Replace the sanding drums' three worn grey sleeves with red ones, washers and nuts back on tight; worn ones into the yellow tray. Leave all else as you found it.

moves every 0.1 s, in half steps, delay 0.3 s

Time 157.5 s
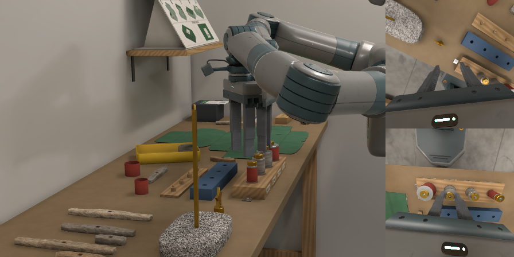C511 R548606692500600500454500411035e555526776 L529594630500600500466500594065e557546553

R502498500500566500500
hold
R502498502
hold
hold
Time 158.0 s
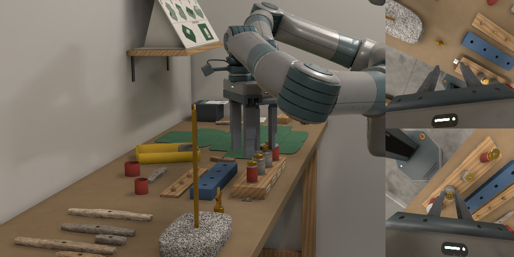C511 R548606692501600500405501469035e557518774 L529594630500600500466500594065e557546553

R504498502500500502465
hold
hold
hold
R502498500500492500500
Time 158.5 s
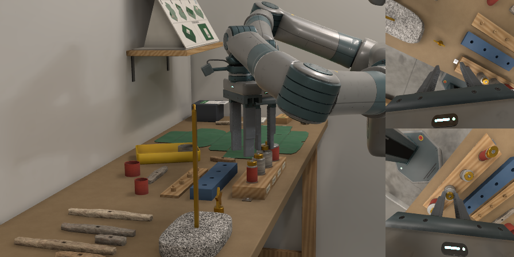C511 R548606692500600500405500470025e558518774 L529594630500600500466500594065e557546553

R502498500500454500500
R502498500500408500500
R502498500500370500500
R502498502500352500500
R502498502500344500500e486548510
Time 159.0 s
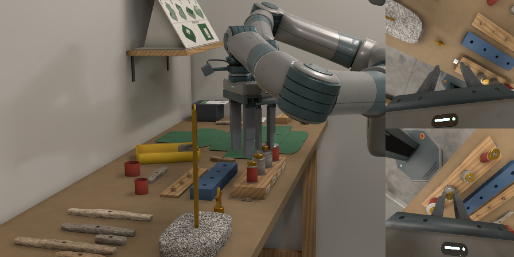C511 R548606692500600500411500454025e557519775 L529594630500600500466500594065e557546553

R502498502500342500500
R502498500500342500500
R504498500500340500500
R504498502500340500500e490540504
R504498502500340500500
